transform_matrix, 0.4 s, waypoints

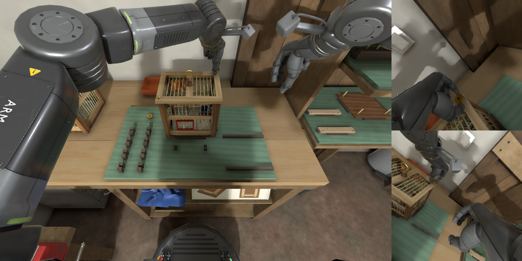R 459 -231 1128, 0 0 -100, 100 0 0, 30, tips 15 24 125, 24 69 125, 6 69 125, -10 40 66, -21 39 60. L 643 -77 1060, 4 -3 -100, -96 26 -5, 14, tips 15 -26 124, 16 -66 125, 7 -45 65, -10 -42 57, -22 -41 52. Base. Head 0 50. Camera 83 -2 1396, 62 0 -79, 0 -100 0
right matrix: 0.001 1.000 0.003 0.459 1.000 -0.001 -0.001 -0.231 -0.001 0.003 -1.000 1.128; gripper: 0.030; thumb: 0.015 0.024 0.125; index: 0.024 0.069 0.125; middle: 0.006 0.069 0.125; ring: -0.010 0.040 0.066; little: -0.021 0.039 0.060
left matrix: -0.263 -0.964 0.041 0.643 -0.965 0.262 -0.025 -0.077 0.014 -0.046 -0.999 1.060; gripper: 0.014; thumb: 0.015 -0.026 0.124; index: 0.016 -0.066 0.125; middle: 0.007 -0.045 0.065; ring: -0.010 -0.042 0.057; little: -0.022 -0.041 0.052
base: 0.000 0.000 0.000
head: 0.001 0.874

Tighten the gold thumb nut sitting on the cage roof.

right middle: 0.006 0.070 0.125
left matrix: -0.263 -0.964 0.042 0.643 -0.965 0.262 -0.025 -0.077 0.014 -0.047 -0.999 1.060; gripper: 0.011; thumb: 0.017 -0.030 0.123; index: 0.015 -0.062 0.124; middle: 0.007 -0.045 0.069; ring: -0.010 -0.042 0.060; little: -0.021 -0.040 0.055
